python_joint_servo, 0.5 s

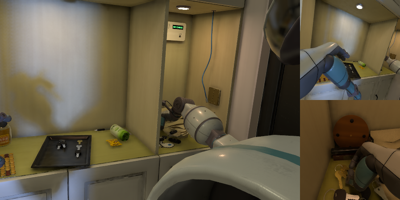R joints 74 24 -9 49 34 -63 23, 1010 -420 1036, 19 42 -88, 91 -42 0, 0, tips 25 45 132, 27 69 136, 9 55 79. L joints 43 35 14 106 91 -76 13, 674 311 1258, 8 -83 -55, -89 19 -42, 119, tips 21 14 152, 30 -130 154, 6 -130 154. Torso joints 526. Camera -22 355 1516, 79 -57 -22, -57 -82 6
right.servo_j([1.287, 0.413, -0.153, 0.852, 0.594, -1.103, 0.405])
right.gripper.move(0.000)
right.move_thumb(0.025, 0.045, 0.132)
right.move_index(0.027, 0.069, 0.136)
right.move_middle(0.009, 0.055, 0.079)
left.servo_j([0.756, 0.608, 0.242, 1.847, 1.588, -1.334, 0.225])
left.gripper.move(0.119)
left.move_thumb(0.021, 0.014, 0.152)
left.move_index(0.030, -0.130, 0.154)
left.move_middle(0.006, -0.130, 0.154)
torso.move(0.526)

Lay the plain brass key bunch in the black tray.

right.servo_j([1.312, 0.431, -0.151, 0.920, 0.589, -1.189, 0.437])
right.move_thumb(0.025, 0.049, 0.131)
right.move_index(0.028, 0.064, 0.134)
right.move_middle(0.009, 0.055, 0.078)
left.servo_j([0.754, 0.608, 0.242, 1.847, 1.588, -1.333, 0.224])
